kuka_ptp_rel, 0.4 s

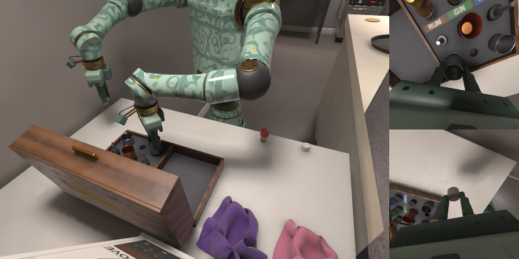R joints 98 -7 -111 44 -100 92 -137, 568 17 157, 1 -1 -100, -36 -93 1, 27. L joints 74 50 -82 99 105 -99 79, 473 268 87, 2 0 -100, 0 -100 0, 41. Torso joints 383. Base. Camera 577 824 584, -32 -70 -64, -89 46 -5

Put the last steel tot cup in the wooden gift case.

R: PTP_REL {A1 0.01, A2 0.02, A3 0.00, A4 0.06, A5 0.00, A6 -0.01, A7 0.03}
R: GRIP(22.2)
L: PTP_REL {A1 -1.07, A2 -0.45, A3 -0.10, A4 -0.83, A5 -1.30, A6 1.15, A7 -0.78}
L: GRIP(38.5)
